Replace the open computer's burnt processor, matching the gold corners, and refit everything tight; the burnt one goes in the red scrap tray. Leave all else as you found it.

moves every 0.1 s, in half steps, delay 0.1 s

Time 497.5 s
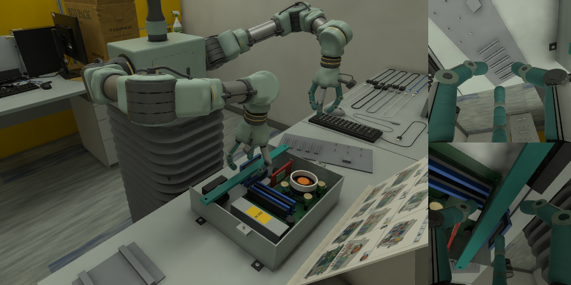C531 R526617417492599507430489571063t500458646i533519645m466520645e474547372 L595599474500600499450499413039t500528647i524486647m476486646e582533544

hold
Rt500499500
hold
hold
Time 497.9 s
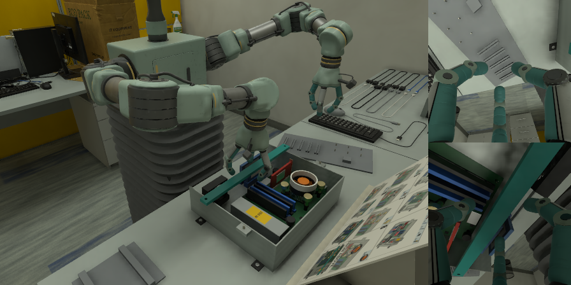C531 R526620417492599507430489570077t500454647i540523647m459524647e474549372 L595599474500600499450499413039t500528647i524486647m476486646e582533544

Rt500510500i491495500m508495500
Rt500519503i489493503m511493503
Rt500515504i491495504m509495504
Rt500516502i491495503m509495503
Rt500521498i488493501m511493502
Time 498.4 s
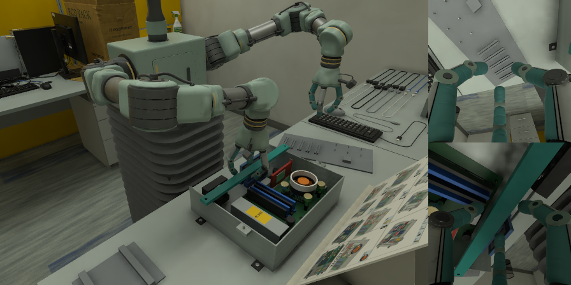C531 R526620417492599507430489570055t500468650i532518649m467519649e474549372 L595599474500600499450499413039t500528647i524486647m476486646e582533544

Rt500521496i485492499m514492500
Rt500523494i485491498m514492499
Rt500527490i484487495m516488496
Rt500529487i486487495
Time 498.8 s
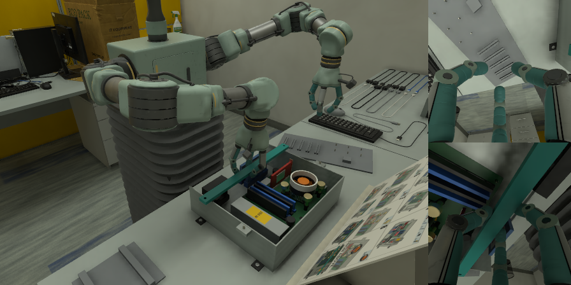C531 R526620417492599507430489570038t500481651i525518652m475518652e474549372 L595599474500600499450499413039t500528647i524486647m476486646e582533544

Rt500533482m513486496
Rt500535479i488485496m512486496
Ri489484496m511485496
Rt500531481i490482496
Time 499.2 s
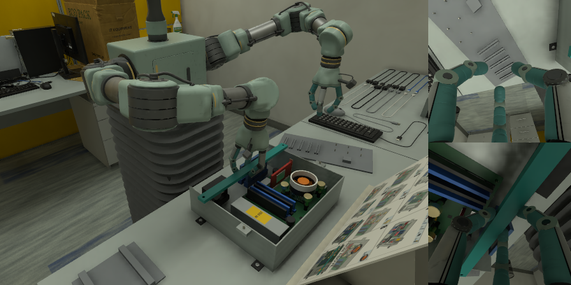C531 R526620417492599507430489570036t500486650i524522652m475522653e474549372 L595599474500600499450499413039t500528647i524486647m476486646e582533544

R497496501
R498478499
R503462495
R519456478
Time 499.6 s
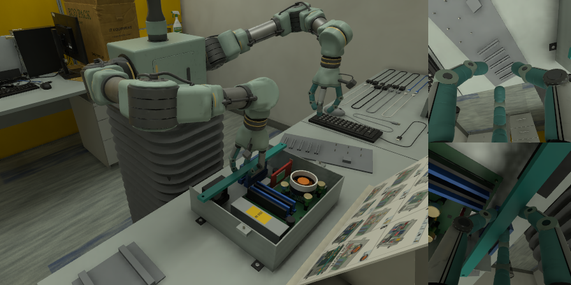C531 R526620417492599507430489570037t500488649i524524653m476524653e474548372 L595599474500600499450499413039t500528647i524486647m476486646e582533544

R540466457
R565480433
R579492418
R586498412
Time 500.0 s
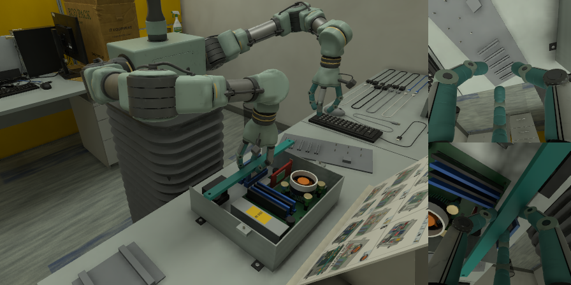C531 R530614412492599507430489571037t500488649i524524653m476524653e475545374 L594599474500600499450499413039t500528647i524486647m476486646e582533544

R580498416
R563502432
R542504453
R521504475
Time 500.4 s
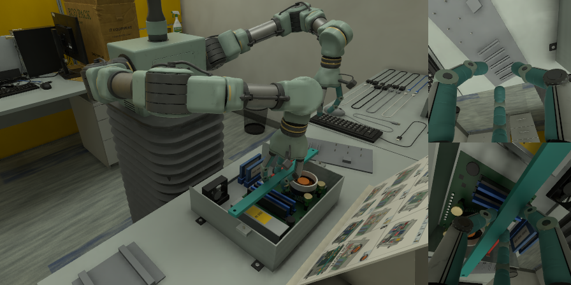C531 R547614396492599508430489570037t500488649i524524653m476524653e482546379 L595599474500600499450499413039t500528647i524486647m476486646e582533544

hold
hold
R497498501
hold
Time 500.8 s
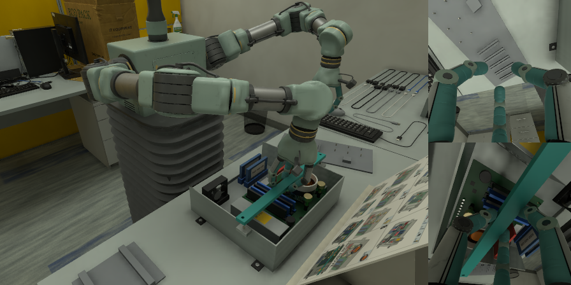C531 R550615393492599507430489570037t500488649i524524653m476524653e484547381 L595599474500600499450499413039t500528647i524486647m476486646e582533544

R497498501
R500504500503500504500
R503510499506500507500
R503514499506500507500
R500516500505500504500
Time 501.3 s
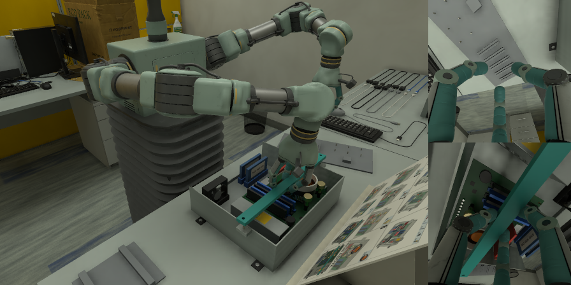C531 R550616393490599509430487570037t500488649i524524653m476524653e485548382 L595599474500600499450499413039t500528647i524486647m476486646e582533544

R498518499
R497518501
R497518501
R496518503500500500500
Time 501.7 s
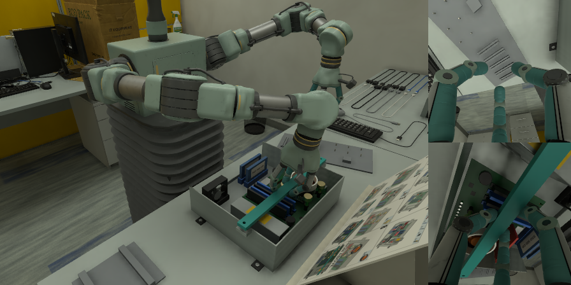C531 R550619393488599511430484570037t500488649i524524653m476524653e487550383 L595599474500600499450499413039t500528647i524486647m476486646e582533544

R498514504
hold
hold
hold
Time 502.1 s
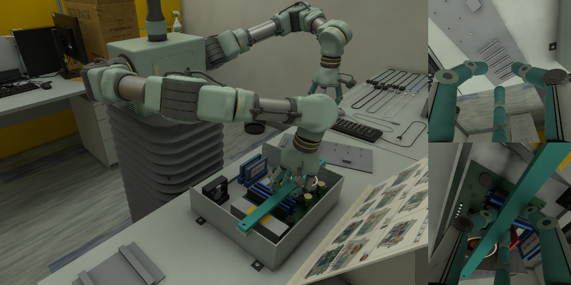C531 R551621393488599511431484570037t500489649i525524653m476524653e488551384 L594599474500600499450499413039t500528647i524486647m476486646e582533544

R496502503t500503498i489489497m510490497
R496496505t500501499i497495499m503495499
R495494506497500496500t500499500i501500500m499500500
R495494506494500493500t500500499i503502500m497502500
R493494510493500492500t500499499i504502500m496502500
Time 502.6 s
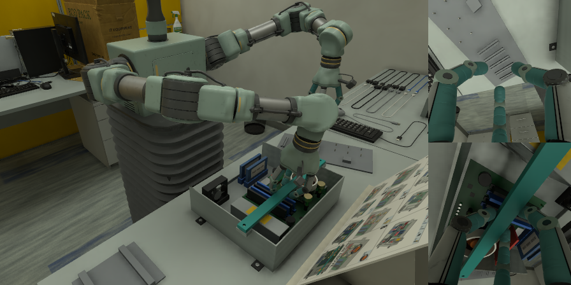C531 R550620393488599511431484570039t500485650i525524653m477524652e487551384 L595599474500600499450499413039t500528647i524486647m476486646e582533543

R492494512493500492500t500498499i504502499m495502499
R490494511493500492500t500489497i503497497m496497497
R490496511494500490500t500482495i506496495m493496495
R491496509494500490500t500474494i510498496m489498496
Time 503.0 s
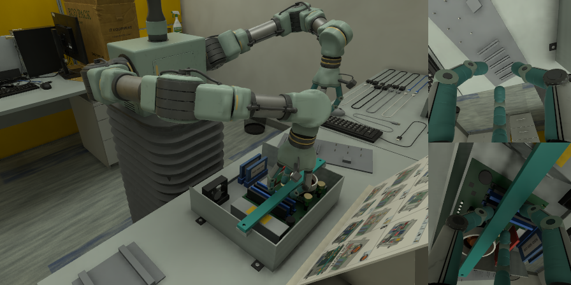C531 R550620394493600506430490571047t500480649i528525652m473526651e485549381 L595599474500600499450499413039t500528647i524486647m476486646e582533544

R492496507493500492500t500481498i510500497
R492496507493500492500t500492501i505500499m495499499
R493494506493500492500i500499499
R498484499i498498499m501498499
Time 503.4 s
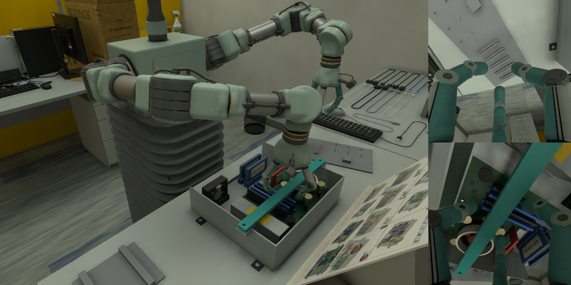C531 R549620396498600502430497571071t500457645i537522647m463523647e482548379 L595599474500600499450499413039t500528647i524486647m476486646e582533544

R506476492
R516482481t500501500
R522496477
R516512481
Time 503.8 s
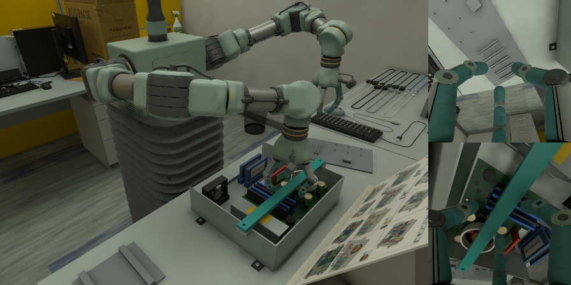C531 R550618395500600500430500571067t500458646i536521647m464521647e482547379 L595599474500600499450499413039t500528647i524486647m476486646e582533544

R507522490
R500530496m500498500
R500538496
R500544496i499497501m500497501
